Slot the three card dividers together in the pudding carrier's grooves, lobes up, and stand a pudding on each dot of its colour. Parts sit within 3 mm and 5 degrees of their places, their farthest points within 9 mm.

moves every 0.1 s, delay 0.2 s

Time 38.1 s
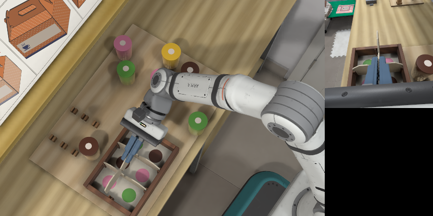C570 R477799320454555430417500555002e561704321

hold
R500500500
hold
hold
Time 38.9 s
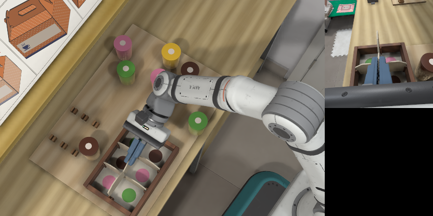C570 R477799319454555430416500555002e561704321

R500504500
R499506500500499499500
R499508500
R499509499
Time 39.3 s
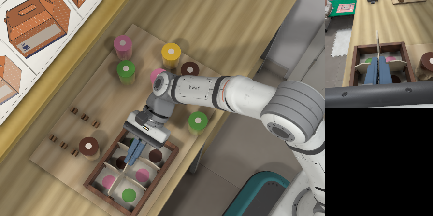C570 R477801319454555430416500555002e561704322

R500509500
R500508500
R500509500
R500511500
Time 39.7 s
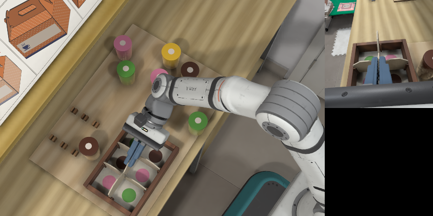C570 R477804319455555430416500554002e559706323

R500512500
R500512500
R500512500
R500512500
